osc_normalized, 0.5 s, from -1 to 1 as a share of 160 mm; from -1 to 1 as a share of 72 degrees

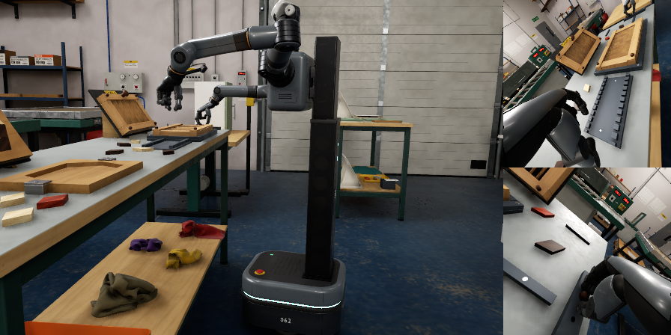R 671 -482 885, 0 -1 -100, 98 19 0, 22, tips 17 27 124, 25 66 125, 6 66 124, -13 40 67. L 400 478 995, 0 0 -100, -87 50 0, 26, tips 17 -17 108, 27 -75 109, 6 -43 74, -13 -41 66. Base. Camera -316 1897 1051, 27 -95 -17, -96 -28 2

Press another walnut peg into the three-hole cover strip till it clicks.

[0.006, 0.007, 0.001, 0.000, 0.000, 0.000, 0.91, -0.002, 0.034, 0.001, -0.009, -0.045, 0.001, 0.000, -0.045, 0.000, 0.000, 0.000, 0.000, 0.000, 0.000, 0.000, 0.000, 0.000, 0.000, 0.47, 0.000, 0.000, 0.000, 0.000, 0.000, 0.000, 0.000, 0.000, 0.000, 0.000, 0.000, 0.000, 0.000, 0.000, 0.000]
